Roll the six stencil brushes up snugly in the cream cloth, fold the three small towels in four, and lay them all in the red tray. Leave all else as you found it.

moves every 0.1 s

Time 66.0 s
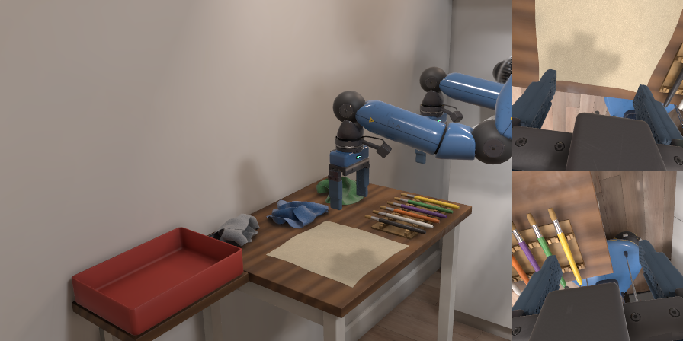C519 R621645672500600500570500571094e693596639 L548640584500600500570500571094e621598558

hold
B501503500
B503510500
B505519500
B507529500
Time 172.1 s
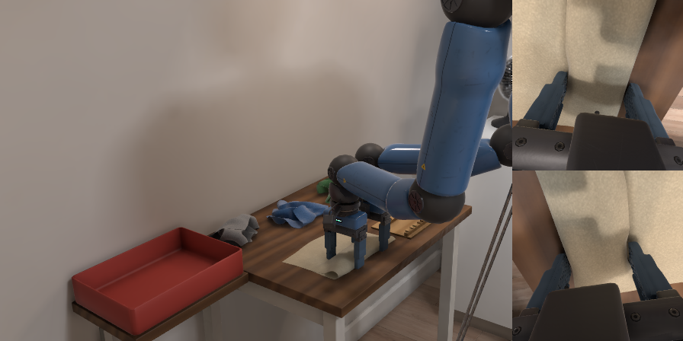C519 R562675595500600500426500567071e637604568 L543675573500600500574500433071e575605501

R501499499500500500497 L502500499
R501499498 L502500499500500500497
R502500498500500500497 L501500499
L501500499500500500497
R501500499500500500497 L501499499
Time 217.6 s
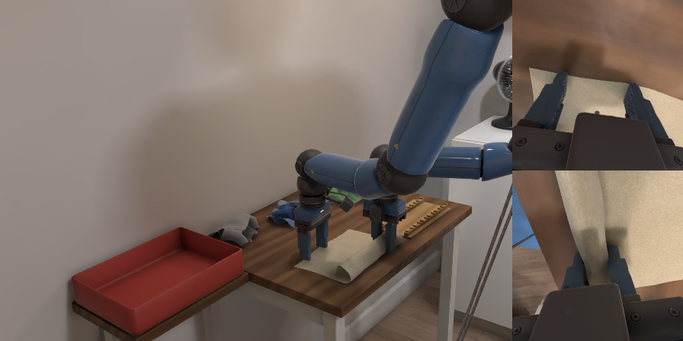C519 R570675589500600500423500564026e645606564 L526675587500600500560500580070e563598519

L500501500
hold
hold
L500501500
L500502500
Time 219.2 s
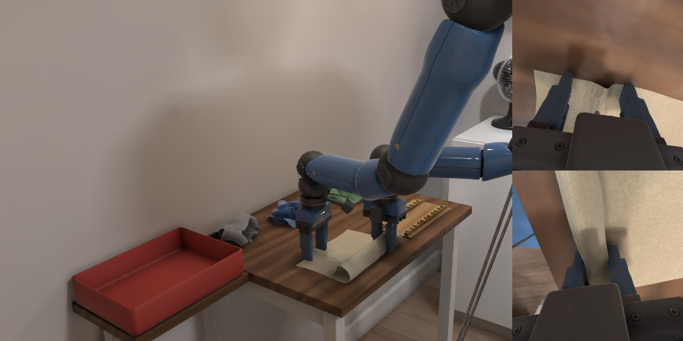C519 R570675589500600500423500564026e645606564 L526676587499600500559500580058e563598519

L502503498
L503503498500501499494
hold
L502503498500500500494
hold
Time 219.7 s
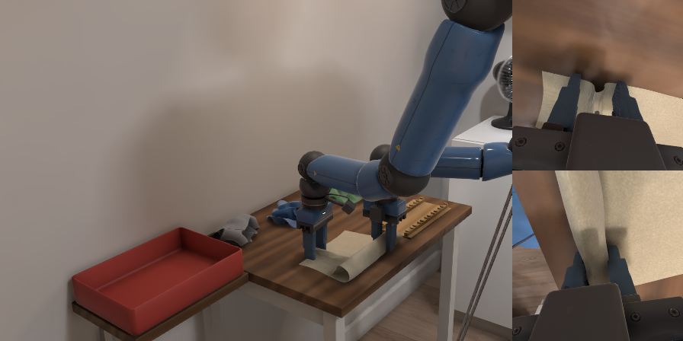C519 R570675589500600500423500564026e645606564 L527676587499600501560500580041e564598518

L503503499500500499495
hold
L502503499500500500495
L503503498
L503503498500500500494
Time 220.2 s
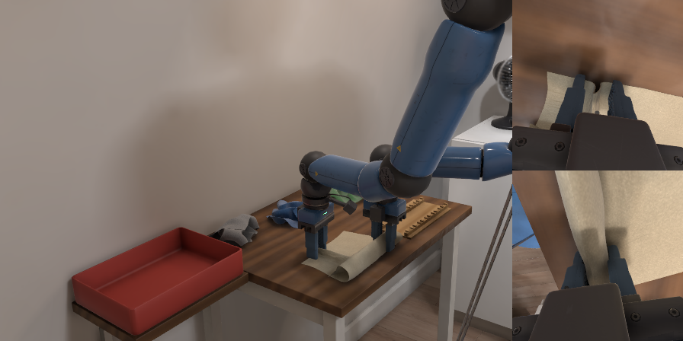C519 R570675589500600500423500564026e645606564 L528676586499600501560500580025e564599517

hold
L502503499500500499495
L503503498
L502504498500500500495
L502504498
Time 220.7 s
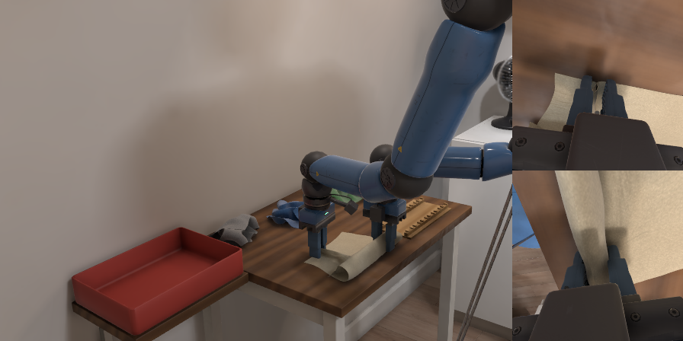C519 R570675589500600500423500564026e645606564 L528676586499600501560500580015e565599517

L503504498500500500495
hold
L502504498500500499497
L503504498
L503504498499500500497
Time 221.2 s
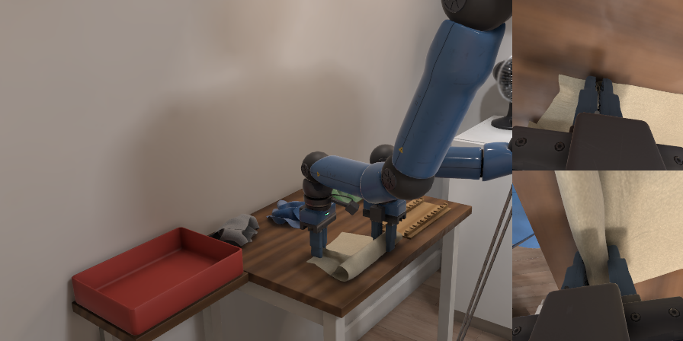C519 R570675589500600500423500564026e645606564 L529676586499600501559500580002e565599516

L503503498
hold
L501503499500500499500
L501503499500500499497
hold
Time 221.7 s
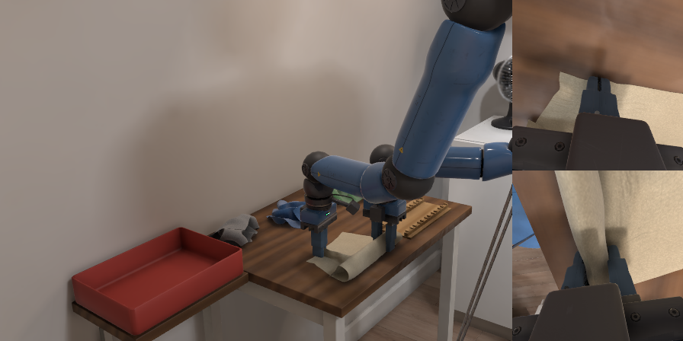C519 R570675589500600500423500564026e645606564 L529676585500600501559500580002e565599516

hold
L501503499500500500504
hold
hold
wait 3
L501495498501501502500
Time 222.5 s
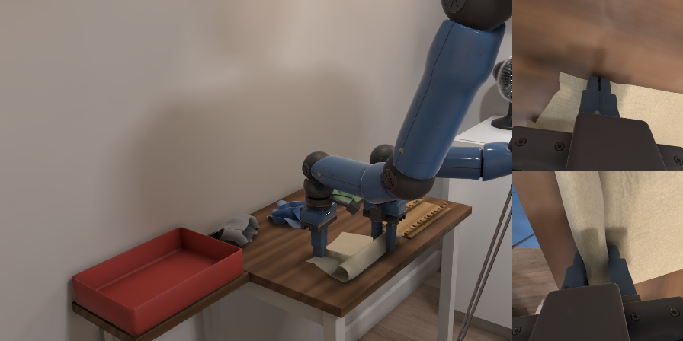C519 R570675589500600500423500564026e645606564 L529676585499600501559500580002e565599516

L502490496502501503500
L503487496503501504500
L503486496503501505500
L503486497503501505500
L503486497504501504500
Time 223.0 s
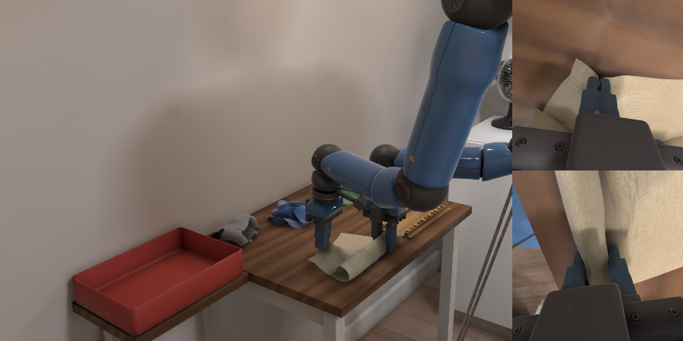C519 R570675589500600500423500564026e645606564 L531669583491599506561500579002e570603508

L505486495504500505500
L507485493505500507500
L508485492506501507500
L509486491506501507500
L509487491505501507500
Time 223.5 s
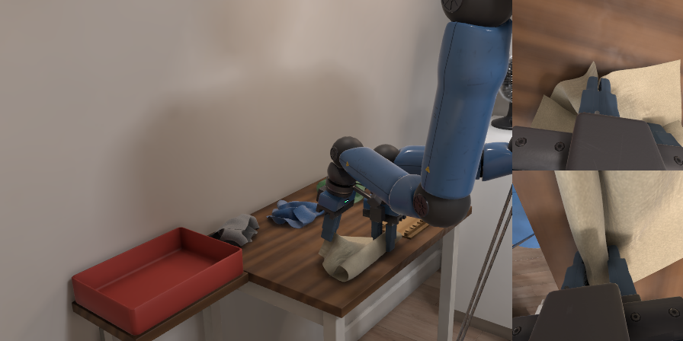C519 R570675589500600500423500564026e645606564 L534661580480597516562500579002e577606496

L509488491505501507500
L510490490505500507500
L511492490506500507500
L511493489506500507500
L511494489506500507500
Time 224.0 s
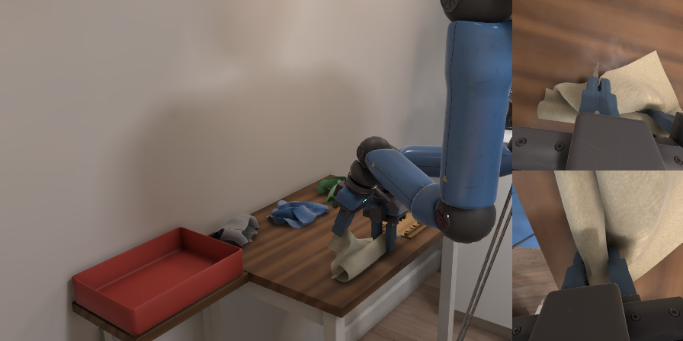C519 R570675589500600500423500564026e645606564 L539656575468591526563500578002e582607482

L511494489506500507500
L511495489505500507500
L511499489505500507500
L511502490505501507500
L511504490505501506500
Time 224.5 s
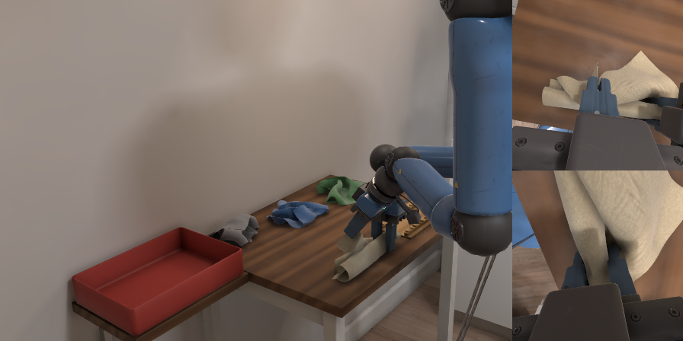C519 R570675589500600500423500564026e645606564 L546654568456582536563500578002e584606468

L511505489505501505500
L510505490505501506500
L509505491504501506500
L508508491503500504500
L507510493503500503500
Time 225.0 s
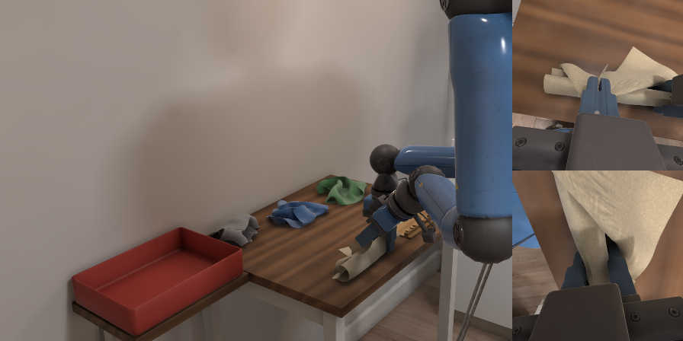C519 R570675589500600500423500564026e645606564 L551657563448574543564500577002e582603459

L506511493502500503500
L505510495501500502500
L503507496501500501500
hold
hold
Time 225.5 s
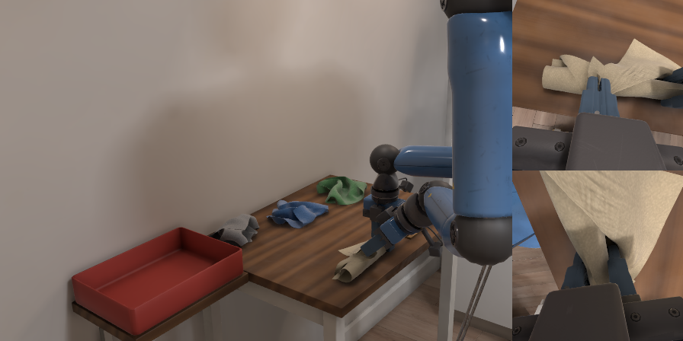C519 R570675589500600499423500564026e645606564 L554662561446571545564499577002e580603456

L500500500499500500500
hold
L500500499500500500510
L500500499500500500508
L500501500499500500518
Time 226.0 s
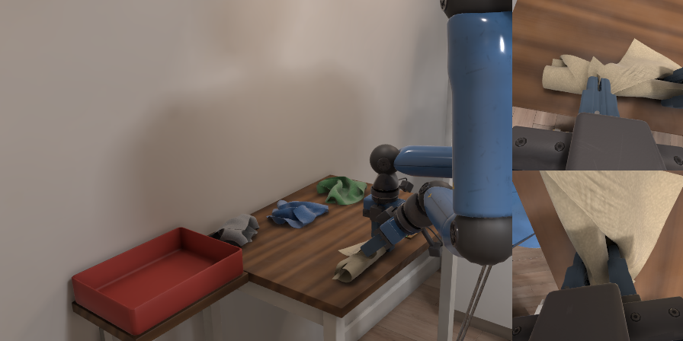C519 R570675589500600499423500564026e645606564 L554662561446571545564500577002e580603456

L500502500
L500501500500500500521
L500501500
L500501500500500500518
L500500499
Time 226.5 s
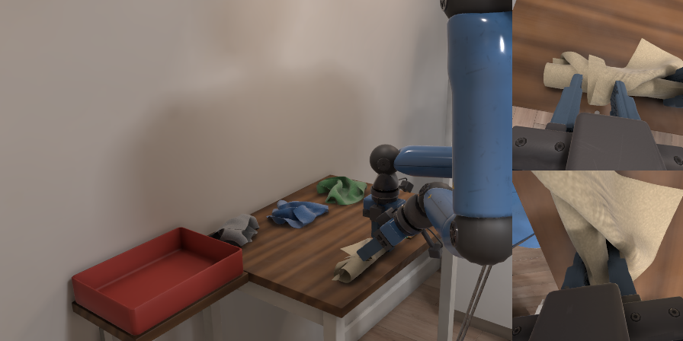C519 R570675589500600500423500564026e645606564 L554663561446571545564500577043e580603457

L501499499500500500513
L501499498
L501499497499501500505
L502494496497505498500
L502489496496509495505
